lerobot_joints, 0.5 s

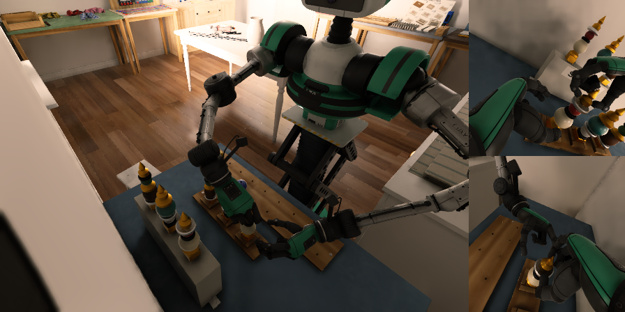R joints 76 9 -76 60 104 -67 -37, 497 108 135, -26 6 -96, 12 99 3, 20, tips 17 22 106, 17 71 108, 6 44 74, -10 40 66, -22 39 60. L joints 62 71 -103 110 103 25 44, 482 166 89, 31 -89 -34, -94 -33 1, 63, tips 15 -8 125, 24 -86 126, 6 -85 126, -10 -40 66, -21 -39 59. Torso joints 293. Base. Camera 797 381 702, -50 -56 -66, -75 66 1
{"right_j1.pos": 75.6, "right_j2.pos": 8.7, "right_j3.pos": -75.9, "right_j4.pos": 59.5, "right_j5.pos": 103.8, "right_j6.pos": -66.7, "right_j7.pos": -36.9, "right_grip.pos": 21, "right_thumb_x.pos": 16.8, "right_thumb_y.pos": 22.2, "right_thumb_z.pos": 106.5, "right_index_x.pos": 17.2, "right_index_y.pos": 71.4, "right_index_z.pos": 107.8, "right_middle_x.pos": 6.4, "right_middle_y.pos": 43.7, "right_middle_z.pos": 73.9, "right_ring_x.pos": -9.9, "right_ring_y.pos": 40.0, "right_ring_z.pos": 65.8, "right_little_x.pos": -21.6, "right_little_y.pos": 39.2, "right_little_z.pos": 59.7, "left_j1.pos": 62.5, "left_j2.pos": 71.1, "left_j3.pos": -103.0, "left_j4.pos": 109.6, "left_j5.pos": 103.2, "left_j6.pos": 24.6, "left_j7.pos": 43.9, "left_grip.pos": 66, "left_thumb_x.pos": 14.9, "left_thumb_y.pos": -7.8, "left_thumb_z.pos": 124.7, "left_index_x.pos": 23.8, "left_index_y.pos": -86.1, "left_index_z.pos": 125.8, "left_middle_x.pos": 6.1, "left_middle_y.pos": -85.4, "left_middle_z.pos": 125.6, "left_ring_x.pos": -9.7, "left_ring_y.pos": -40.0, "left_ring_z.pos": 66.4, "left_little_x.pos": -20.9, "left_little_y.pos": -39.0, "left_little_z.pos": 59.5, "t1.pos": 293.5, "forward.pos": 0.0, "left.pos": 0.0, "turn_left.pos": 0.0}

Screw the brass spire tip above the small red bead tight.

{"right_j1.pos": 76.5, "right_j2.pos": 5.5, "right_j3.pos": -75.9, "right_j4.pos": 53.5, "right_j5.pos": 106.7, "right_j6.pos": -70.8, "right_j7.pos": -45.1, "right_grip.pos": 21, "right_thumb_x.pos": 16.7, "right_thumb_y.pos": 22.1, "right_thumb_z.pos": 106.5, "right_index_x.pos": 17.4, "right_index_y.pos": 71.3, "right_index_z.pos": 107.7, "right_middle_x.pos": 6.4, "right_middle_y.pos": 43.7, "right_middle_z.pos": 74.0, "right_ring_x.pos": -9.9, "right_ring_y.pos": 40.1, "right_ring_z.pos": 65.8, "right_little_x.pos": -21.5, "right_little_y.pos": 39.2, "right_little_z.pos": 59.7, "left_j1.pos": 62.4, "left_j2.pos": 70.4, "left_j3.pos": -102.9, "left_j4.pos": 109.8, "left_j5.pos": 105.4, "left_j6.pos": 25.0, "left_j7.pos": 41.7, "left_grip.pos": 66, "left_thumb_x.pos": 15.0, "left_thumb_y.pos": -7.5, "left_thumb_z.pos": 124.7, "left_index_x.pos": 23.8, "left_index_y.pos": -85.9, "left_index_z.pos": 125.8, "left_middle_x.pos": 6.2, "left_middle_y.pos": -84.6, "left_middle_z.pos": 125.5, "left_ring_x.pos": -9.8, "left_ring_y.pos": -40.0, "left_ring_z.pos": 66.4, "left_little_x.pos": -20.5, "left_little_y.pos": -38.7, "left_little_z.pos": 58.8, "t1.pos": 293.6, "forward.pos": 0.1, "left.pos": 0.1, "turn_left.pos": 0.0}
